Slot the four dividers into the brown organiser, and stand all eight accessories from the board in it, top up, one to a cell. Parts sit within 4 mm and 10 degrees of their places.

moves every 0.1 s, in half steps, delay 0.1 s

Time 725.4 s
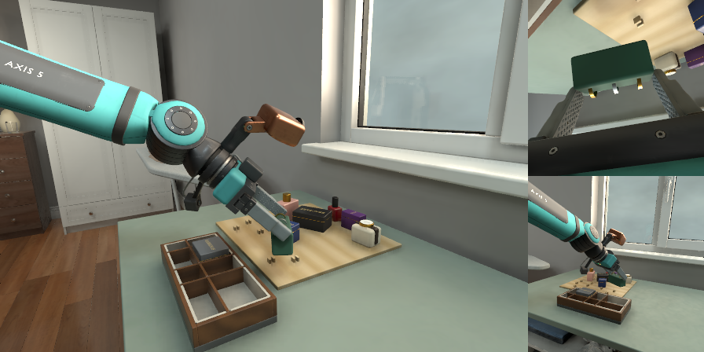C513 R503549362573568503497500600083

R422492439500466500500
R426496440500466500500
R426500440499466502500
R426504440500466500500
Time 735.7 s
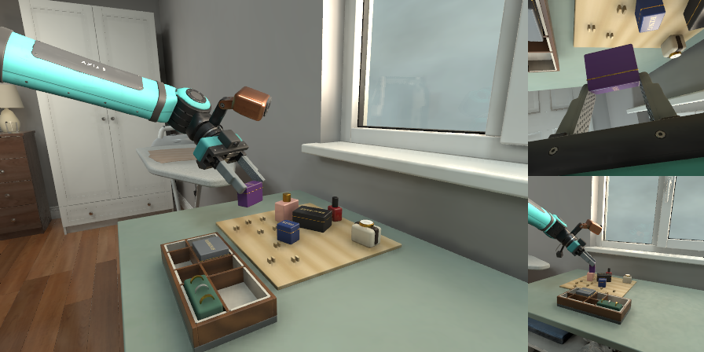C513 R489540390561566455560499580053

R406520471499548502500
R412528473501546503500
R419534476501542503500
R435542481501536504500
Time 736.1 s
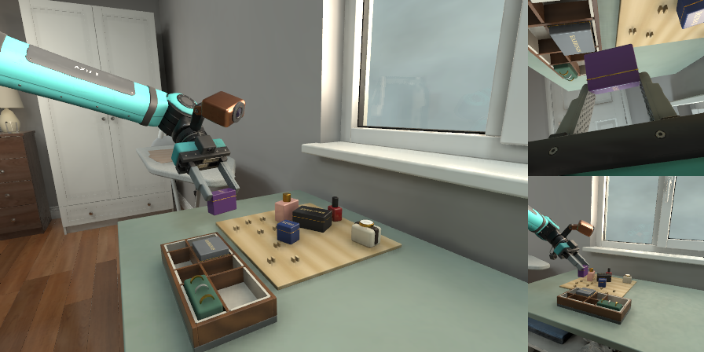C513 R474543385547566441579499562053

R454544486499526502500
R472538490
hold
R492508497501502503500
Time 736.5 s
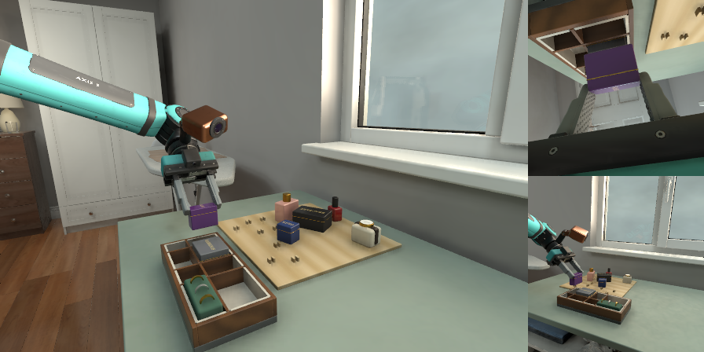C513 R466550382536566434588499548053

hold
hold
hold
hold
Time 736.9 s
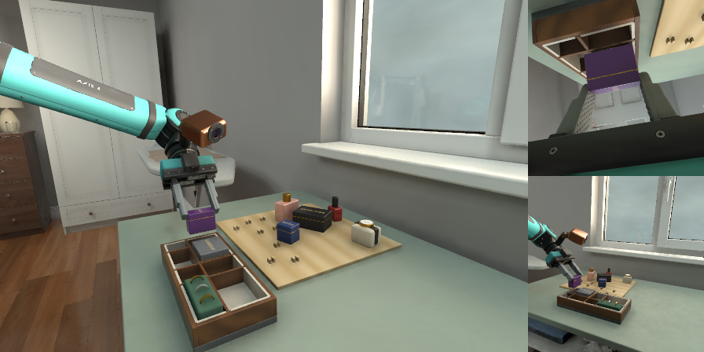C513 R465551382535566434588500547053

hold
hold
R499498496
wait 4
R501506498
R501514496502500501500
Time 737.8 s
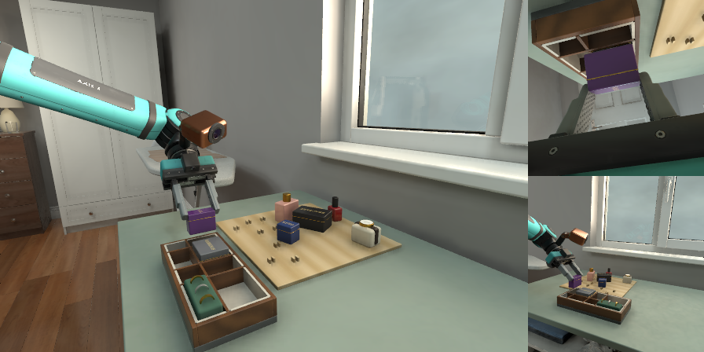C513 R465551382535566434588500547053

R501524496
R499528496
R499530497
R499530497
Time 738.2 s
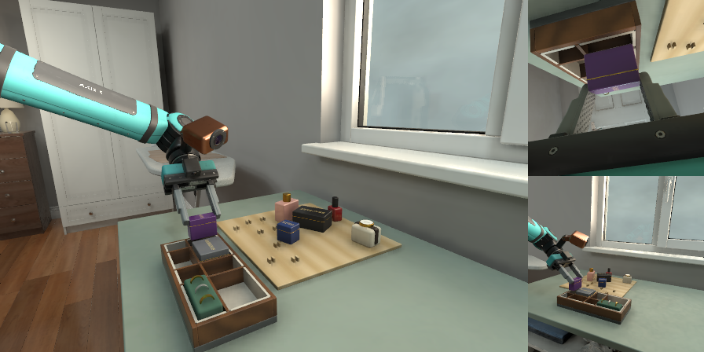C513 R465555382535567434588500547053

R499528497
R499526497
R499522497
R498518499
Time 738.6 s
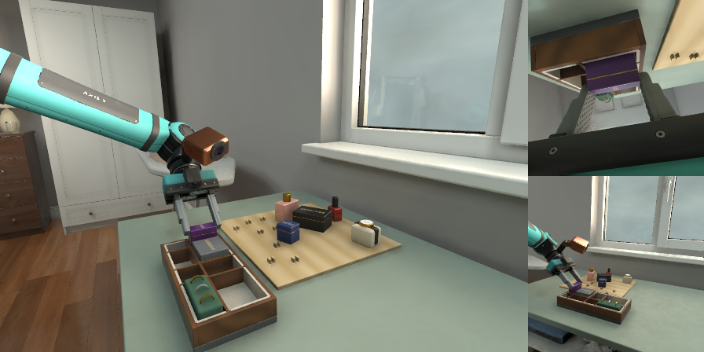C513 R465560382535567434588500547053

R498512499
R498508499
R499504497
hold
